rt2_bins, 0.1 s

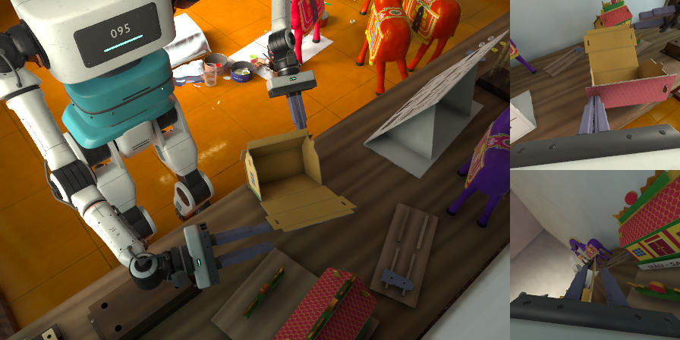R 662 3 161, 37 93 0, 49 -20 -85, 36. L 462 315 120, 70 -28 -66, -37 -93 0, 1. Base. Camera 998 -307 951, -49 41 -77, 64 77 0

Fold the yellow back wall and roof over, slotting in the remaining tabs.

0 128 128 128 128 128 128 184 128 128 128 128 128 128 255 128 128 128
